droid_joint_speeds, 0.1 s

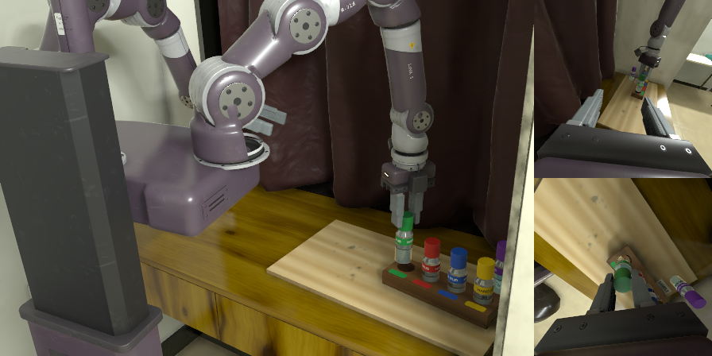R joints 41 51 7 111 3 11 90, 335 -422 162, 0 2 -100, 72 -69 -1, 29. L joints -6 32 60 65 -88 -73 -157, 446 -70 291, 3 -96 -26, -100 -3 -1, 68. Torso joints 828. Base. Camera -734 -704 770, 79 44 -42, 46 -88 -6

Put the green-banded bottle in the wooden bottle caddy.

[0.03, 0.05, 0.00, -0.06, 0.02, 0.01, -0.05, 0.75, 0.69, -0.08, 0.02, 0.06, -0.26, -0.11, -0.02, 0.22, 0.000, 0.000, 0.000, 0.00]
